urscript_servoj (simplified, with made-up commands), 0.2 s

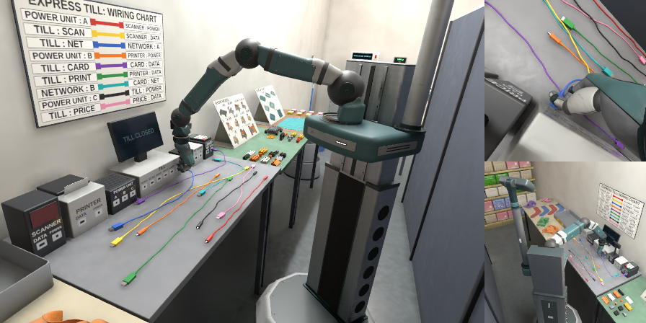R joints 43 68 71 40 -164, 491 -440 844, 31 -52 -80, -41 69 -60, 0, tips 49 54 113, 20 47 120, 5 37 70. Torso joints 752. Base. Camera 842 704 1343, -47 -81 -36, -87 48 5
servoj([0.7565, 1.1951, 1.2419, 0.7047, -2.8663])
rq_move(255)
set_thumb([0.049, 0.054, 0.113])
set_index([0.020, 0.047, 0.120])
set_middle([0.005, 0.037, 0.070])
set_torso([0.752])
set_base([0.000, 0.000, 0.0000])

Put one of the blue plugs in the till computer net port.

servoj([0.7567, 1.2037, 1.2222, 0.7127, -2.8699])
set_thumb([0.041, 0.057, 0.113])
set_index([0.020, 0.044, 0.118])
set_middle([0.006, 0.037, 0.071])
